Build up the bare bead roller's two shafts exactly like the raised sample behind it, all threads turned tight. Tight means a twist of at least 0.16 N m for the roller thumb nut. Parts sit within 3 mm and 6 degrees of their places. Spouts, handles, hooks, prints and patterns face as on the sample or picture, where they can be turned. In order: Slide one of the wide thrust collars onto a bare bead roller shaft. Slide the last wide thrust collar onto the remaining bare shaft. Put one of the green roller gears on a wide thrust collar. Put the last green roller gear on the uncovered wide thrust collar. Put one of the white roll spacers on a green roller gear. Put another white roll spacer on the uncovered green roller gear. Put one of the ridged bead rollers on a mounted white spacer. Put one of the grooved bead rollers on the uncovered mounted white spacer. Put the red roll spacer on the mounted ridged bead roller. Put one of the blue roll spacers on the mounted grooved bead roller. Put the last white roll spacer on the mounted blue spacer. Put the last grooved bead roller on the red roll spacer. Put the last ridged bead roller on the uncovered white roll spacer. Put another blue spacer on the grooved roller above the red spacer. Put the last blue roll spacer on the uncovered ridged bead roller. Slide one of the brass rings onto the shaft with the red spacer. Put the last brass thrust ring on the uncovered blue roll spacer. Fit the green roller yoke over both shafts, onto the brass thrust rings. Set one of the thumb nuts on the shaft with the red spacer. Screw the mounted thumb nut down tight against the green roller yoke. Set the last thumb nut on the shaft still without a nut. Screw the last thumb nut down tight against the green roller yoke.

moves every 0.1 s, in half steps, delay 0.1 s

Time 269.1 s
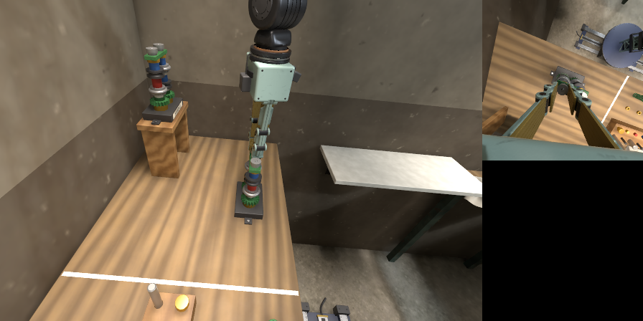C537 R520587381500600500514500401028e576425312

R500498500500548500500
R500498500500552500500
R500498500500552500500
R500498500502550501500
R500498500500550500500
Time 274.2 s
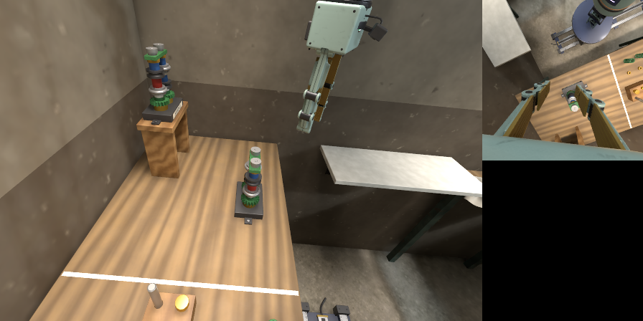C537 R552559379500600500443500418070e603409295

done
